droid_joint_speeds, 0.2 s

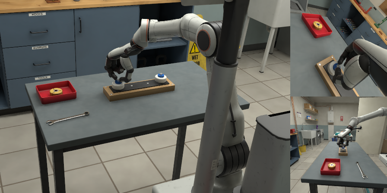R joints -5 14 96 11 44 -51, 686 129 70, 0 -2 -100, 86 50 -1, 3, tips 24 49 155, 25 85 157, 9 62 105, -14 57 93, -31 56 84. Torso joints 376. Camera -654 622 791, 79 -37 -49, -39 -92 6

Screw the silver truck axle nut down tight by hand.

[0.20, 0.26, -0.36, 0.47, 0.79, -1.73, 0.98, 0.000, 0.000, 0.000, 0.000, 0.000, 0.000, 0.000, 0.000, 0.000, 0.000, 0.000, 0.000, 0.000, 0.000, 0.000, 0.000]
